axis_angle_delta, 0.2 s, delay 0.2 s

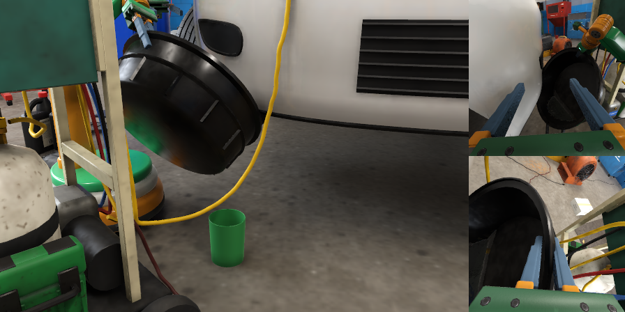R 323 -272 636, 47 -64 -61, -51 -76 41, 15. L 231 137 711, 61 -77 -18, -78 -62 1, 80. Camera 704 -1255 720, -16 93 -34, 99 17 0

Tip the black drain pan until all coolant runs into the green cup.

right position: -0.1 0.1 0.6; rotation: 0.87 -0.49 0.03 1.7; gripper: 0.0
left position: 0.0 0.0 0.5; rotation: -0.07 -0.98 -0.17 0.2
